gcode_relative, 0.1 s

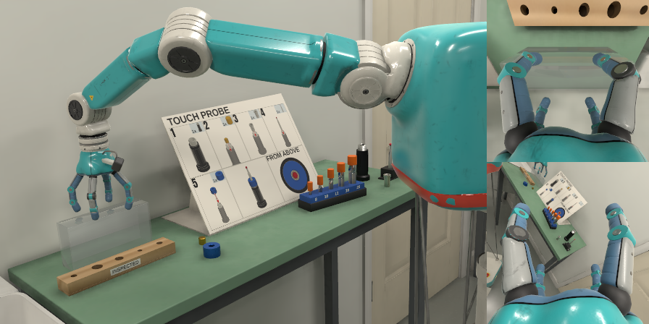R 377 -257 310, 16 97 -17, 97 -19 -14, 126, tips 0 -73 123, 72 0 123, 0 72 123, -72 0 123. L 195 804 112, 0 0 -100, -100 8 0, 95, tips 0 54 123, 55 0 123, 0 -54 123, -53 0 123. Base. Camera -952 546 493, 97 -4 -26, -6 -100 -6

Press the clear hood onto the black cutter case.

T2 G91 G1 X-0.7 Y-0.8 Z-5.7 A0.0 B0.0 C0.0 S89.6
T2 M100 (middle) 0.0 1.0 0.0
T2 M100 (ring) 0.9 0.0 0.0
